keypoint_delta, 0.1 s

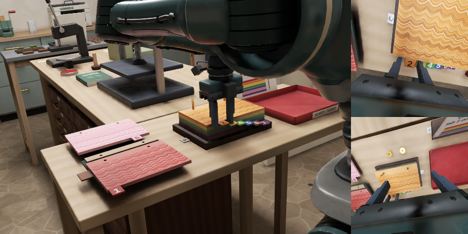R 134 216 1094, 0 100 1, 86 0 52, 110. L 100 353 892, 0 100 1, 86 0 51, 40. Base. Camera 423, -3 35 94, 100 8 0

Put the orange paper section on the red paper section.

R500500500 L500500500465500480534500520 B500500500
